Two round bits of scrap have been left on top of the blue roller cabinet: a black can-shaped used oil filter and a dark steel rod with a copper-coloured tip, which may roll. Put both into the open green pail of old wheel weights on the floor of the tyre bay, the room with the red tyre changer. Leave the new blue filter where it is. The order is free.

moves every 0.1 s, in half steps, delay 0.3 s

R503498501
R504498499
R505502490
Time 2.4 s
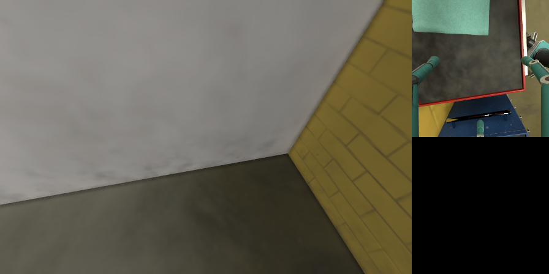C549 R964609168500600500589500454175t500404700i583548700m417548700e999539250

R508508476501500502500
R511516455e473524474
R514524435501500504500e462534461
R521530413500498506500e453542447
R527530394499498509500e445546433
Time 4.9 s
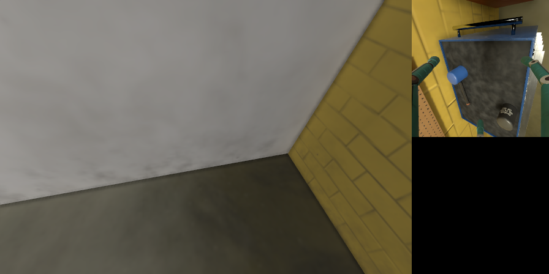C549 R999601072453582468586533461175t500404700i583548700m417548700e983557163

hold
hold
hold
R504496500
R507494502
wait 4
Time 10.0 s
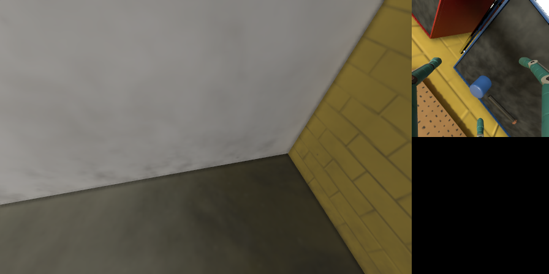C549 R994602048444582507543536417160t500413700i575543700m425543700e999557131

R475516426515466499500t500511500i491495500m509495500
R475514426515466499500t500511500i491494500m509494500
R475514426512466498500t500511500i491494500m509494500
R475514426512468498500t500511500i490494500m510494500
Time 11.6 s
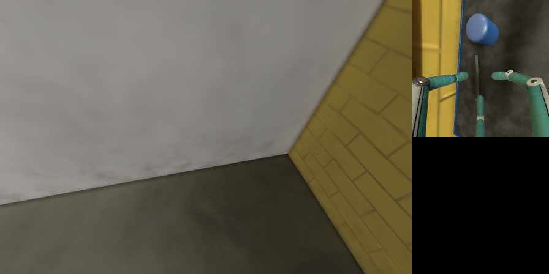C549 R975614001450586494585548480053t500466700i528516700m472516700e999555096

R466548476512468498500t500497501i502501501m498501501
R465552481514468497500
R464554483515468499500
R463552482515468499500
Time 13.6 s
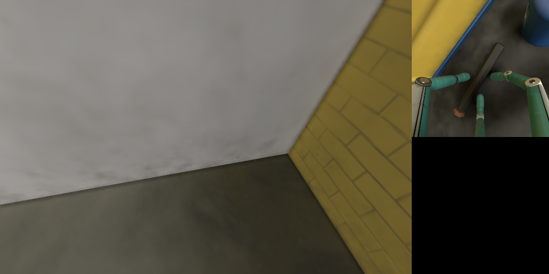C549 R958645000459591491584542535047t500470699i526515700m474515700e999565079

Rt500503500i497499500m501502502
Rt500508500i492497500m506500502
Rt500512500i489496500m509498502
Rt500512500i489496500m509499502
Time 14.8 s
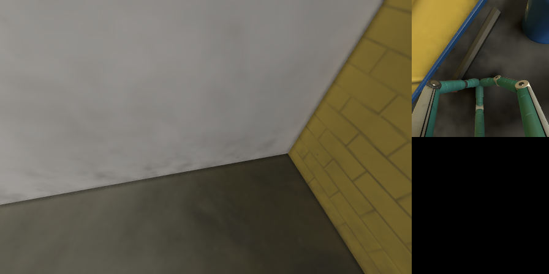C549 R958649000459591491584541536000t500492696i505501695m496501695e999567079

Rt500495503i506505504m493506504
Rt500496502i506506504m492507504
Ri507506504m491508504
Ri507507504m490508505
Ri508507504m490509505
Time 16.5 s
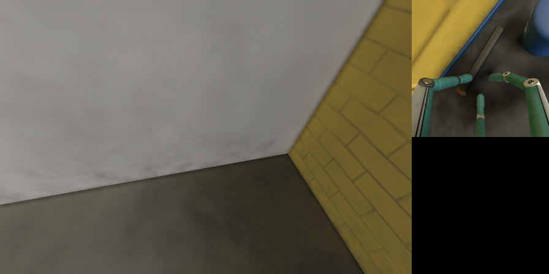C549 R954640000459591493584541537040t500475700i523513699m476514700e999563078

R475496507507502502500
R485498506
hold
hold
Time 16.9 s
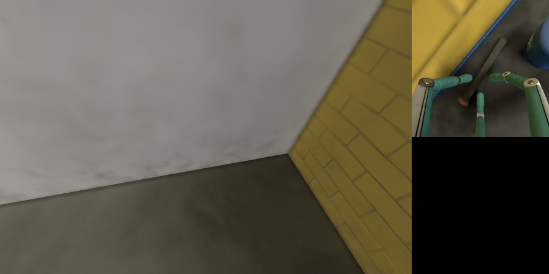C549 R948640000459591498584539538038t500475700i522513699m478513700e999562072

hold
hold
R500514500
R497530503498502501500
R497540503
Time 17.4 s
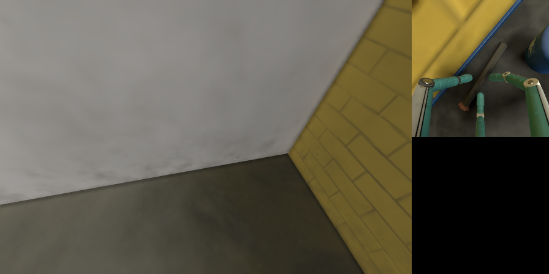C549 R947640000458591499584539538038t500475700i522513699m478513700e999562072

R498538501
R500530500
R504526499
R504520500
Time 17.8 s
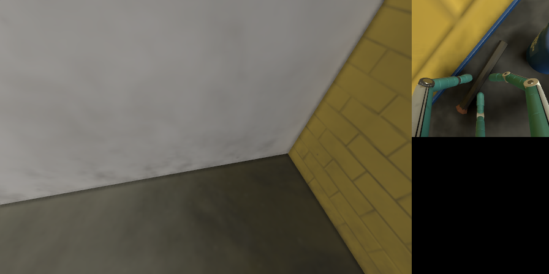C549 R946645000458591498584539537038t500475700i522513699m478513700e999565071

Rm497503502
R499512503t500506500i496498500m501501502
Rt500511500i491495500m506499503
Rt500511500i490494500
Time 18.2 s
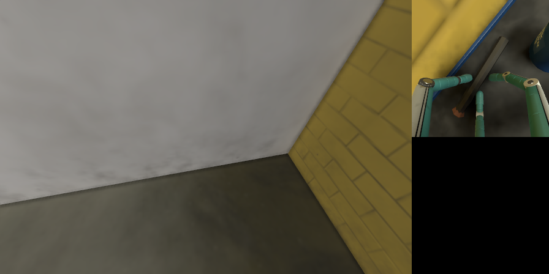C549 R946647000458591498584540537035t500475700i522513699m482508697e999567071

Rt500503498i499499499m499503501
Rt500507496i496497497m505498498
Rt500513495i490494495m511495496
Rt500514495i488493495m513494496
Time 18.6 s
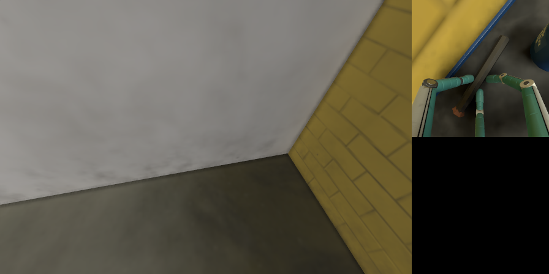C549 R946647000458591497584540537023t500479701i514508699m486507699e999567070

Rt500514496
Ri495494498m505494498
Ri496494498
hold
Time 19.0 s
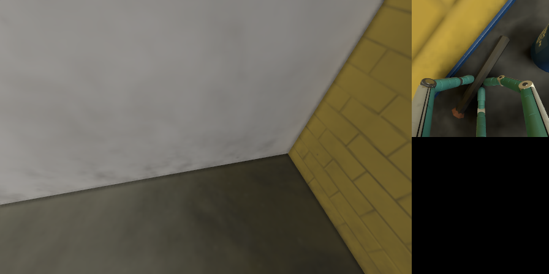C549 R946648000458590498584540537015t500479699i508508696m493508696e999567070

hold
R509494501t500519494i489490494m511490495
R515482494t500522493i486488493m514488493
R524464489502502499500i486487493m514488493
R531444480t500521493i486486492m513486493e496470495
R541420472i486484491m513484492e494454496
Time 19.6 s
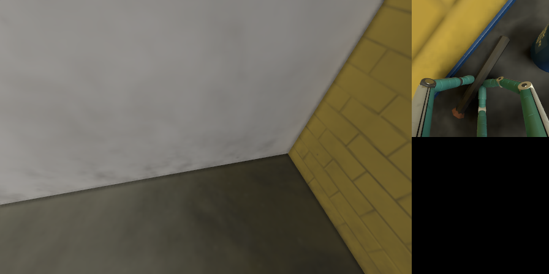C549 R946648000457590498584540537013t500480698i506508695m496508695e999567071

R551402466
R563390462503498503500i488488493m514485491
R571392461505494509500t500514496i484493494m517490492
R579406465509486518500
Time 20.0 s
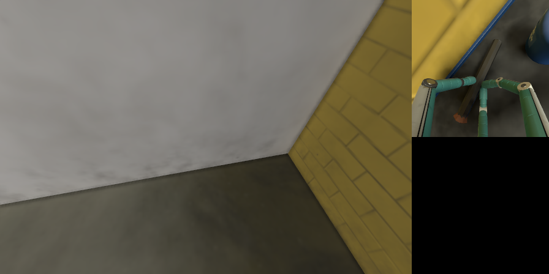C549 R952637000457590499584540537000t500493694i504500693m496502694e999560071

R572428476509484520500t500493505i507506506m492504505
R548458486508488516500t500496502i501502503m500500502
Rt500493503i507506505m493504504
Rt500497501i504503502
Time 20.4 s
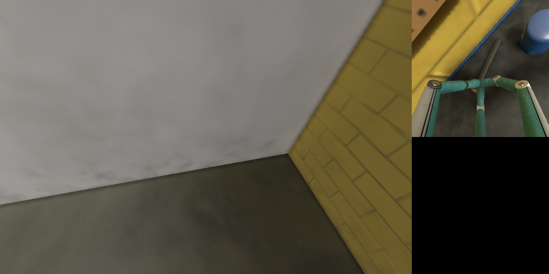C549 R963621000450587499578545543000t500493696i505501695m496503696e999552073

hold
Rt500498501i503502501m497502501
R493508505499498496500t500493500i507504500m493504500
R479524512498496488500t500488500i511506500m489506500
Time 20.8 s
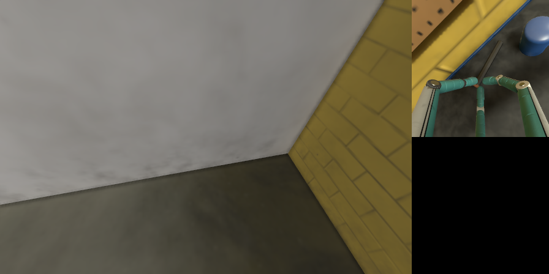C549 R965619000447585500575547546012t500487699i510506699m490506699e999551073

R465540521496494482500t500488500i510506500m489506500
R458546524494494479500i507504500
R458546524494494479500
R460546523494494479500
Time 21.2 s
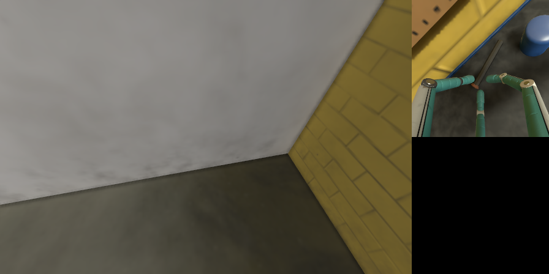C549 R962622000452588498577543547036t500475699i521512699m479512700e999553074

R460546523495494481500
R458548524495494481500
R457548522494494479500
R457546522494494479500
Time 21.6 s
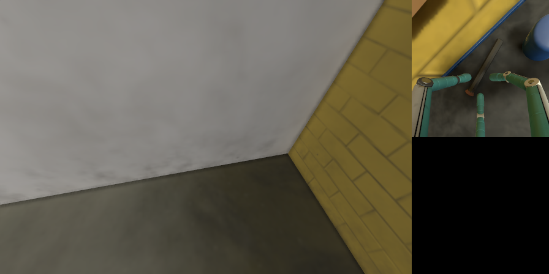C549 R956631000463593494580535548042t500472699i524514699m476514700e999557075

R468536518496494484500
R484520510
hold
R504498500500500500500
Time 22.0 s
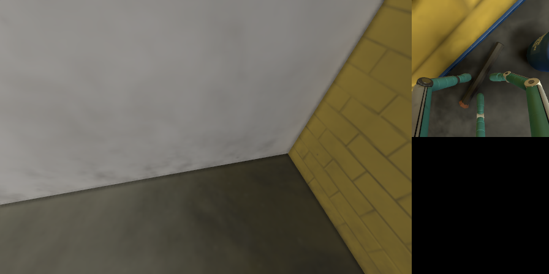C549 R949639000475596490582526550042t500472699i524514699m476514700e999561070

hold
hold
R505518496
R505536496
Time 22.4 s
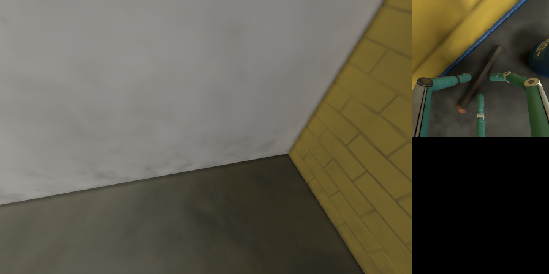C549 R948640000477597489582526551042t500472699i524514699m476514700e999562069

R506548493
R504542494
R505526496
hold
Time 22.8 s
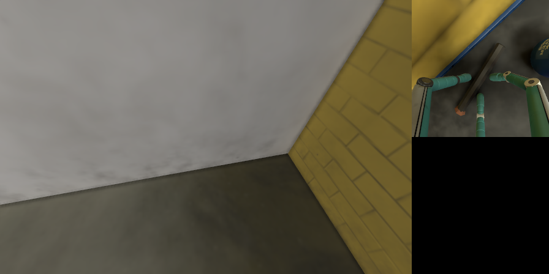C549 R948644000477597489582525551042t500472699i524514699m476514700e999563068

Rt500505500i495497500m504498501
Rt500511500i490495500m509496501
Rt500512500i490495500
Rt500501500i495498500m504499501
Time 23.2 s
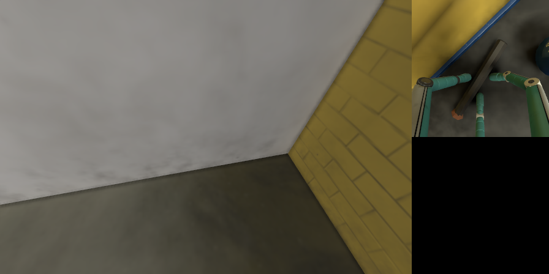C549 R949647000477597489582526551041t500473699i524513699m477512698e999566067

Rt500505498i496498498m504499499
Rt500510496i490494496m510495496
Rt500514495i486491494m515493495
Ri489492495
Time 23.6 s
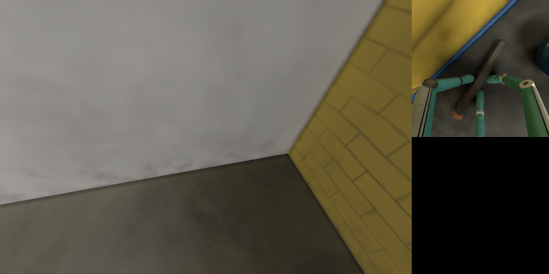C549 R949648000477597489582526551026t500478700i515509699m483509699e999566067

Rt500515496i491491497m510492497
Ri493492497
hold
hold
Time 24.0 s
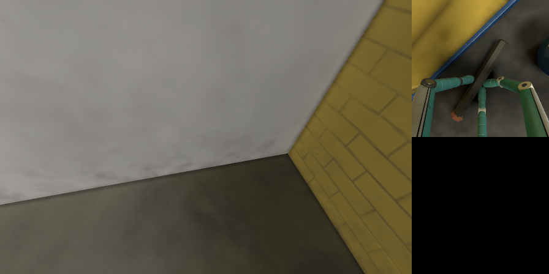C549 R949648000477597489582526551014t500480699i506508696m494508696e999566067

R507492502t500518495i491490496m508491496
R510482503t500524492i485486492m515487492
R511472502i484486491m516486491e496480512
R513462501t500524491
R515454501
R522446501
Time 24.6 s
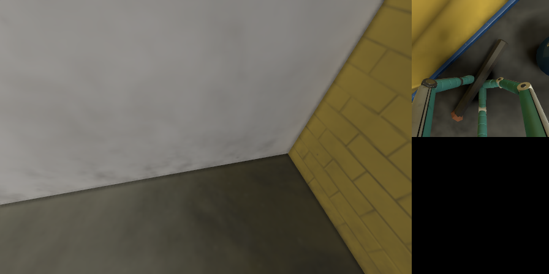C549 R949648000477597489582525551013t500481699i504509696m495509696e999565069

R523432500
R529418502
R540400500501498504500
R551390498502496510500
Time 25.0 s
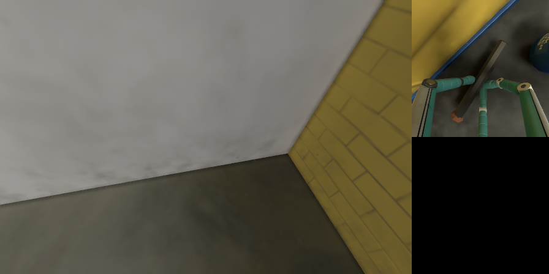C549 R951642000477597489582526551013t500482699i504509696m495509696e999562071

R564394494505490519500
R573410490507486530500e495452555
R576434487509482537500
R575454483508480540500
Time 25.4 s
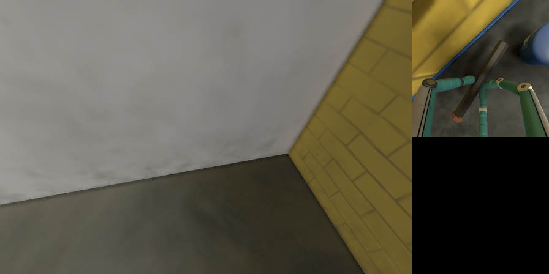C549 R957626000473596489581528552013t500482699i504509696m495509696e999553080

R572468482508480540500
R568472481508480540500
R570474481509480541500
R568474481509480541500
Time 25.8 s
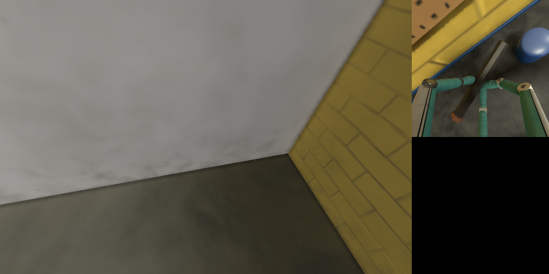C549 R968615000455589490568541561013t500482698i504509696m495509696e999548087

R568474483509480541500
R568476483509480541500
R568476483509480541500
R567476484509480541500
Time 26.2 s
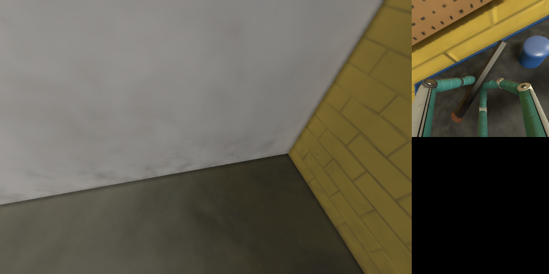C549 R977610000436576488549552570013t500482698i504509696m495509696e999547088

R566476482509480541500
R565476485509480541500
R565478485509480541500
R565478485509480541500
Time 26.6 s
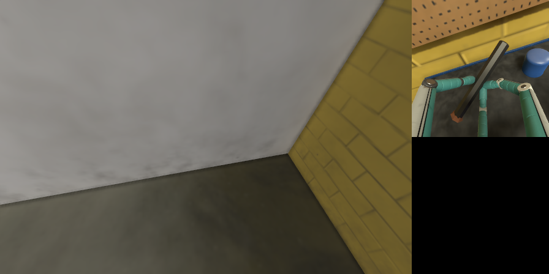C549 R987606000422560483527557578013t500482698i504510695m495509696e999546085

R565478485509482541500
R565476485509482541500
R563476485509480541500
R559478487508482540500e506486459
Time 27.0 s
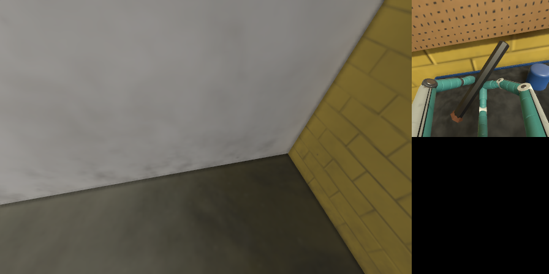C549 R996601000412541476504557582013t500482698i503510695m495509696e999546079

R543484490506486528500
R525490493
R509494497502498506500
hold
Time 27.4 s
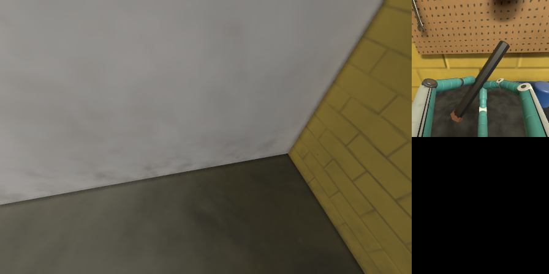C549 R999597000408523468484552584013t500482698i503510695m495509696e999545074

hold
hold
B500499499
B500495495
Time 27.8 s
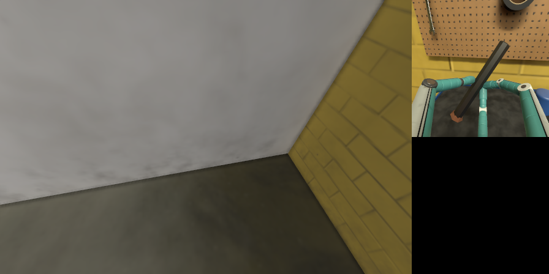C549 R999596000408518466478549584013t500482698i503510695m495509696e999544071

B500488490
Ri486483492m517484491 B500481485
B500474479
B500468474
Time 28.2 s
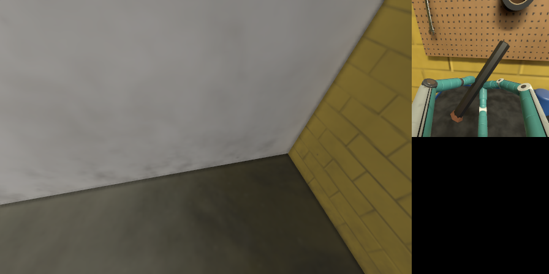C549 R999596000407518467479549585013t500482698i503510695m495509696e999544075

B500463469
B500458464
B500453459
B500447455
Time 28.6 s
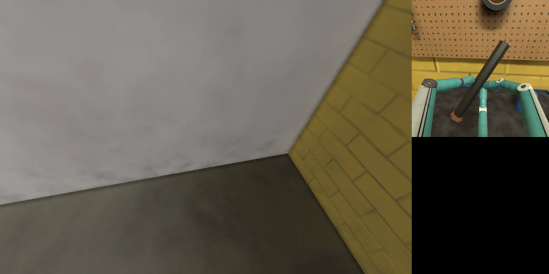C549 R999596000405518473484549586013t500482698i503510695m495509696e999544096

B499443451
B498438448
B498435445
B498431442
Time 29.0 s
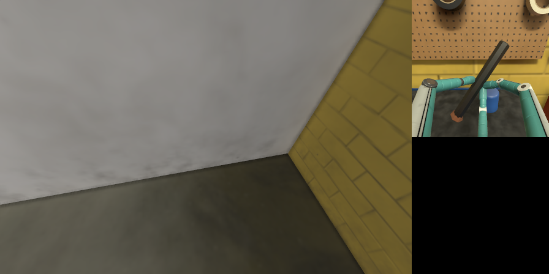C549 R988596037403518484495549587013t500482698i503510695m495509696e999544130

B498429439
B498426437
B498425436
B498423435
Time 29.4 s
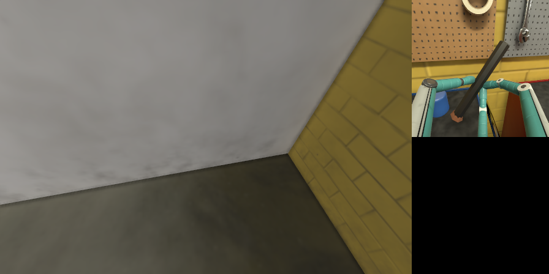C549 R981596089402518500509549587013t500482698i503510695m495509696e999544175

B497423435
B497423435
B497423435
B498424435
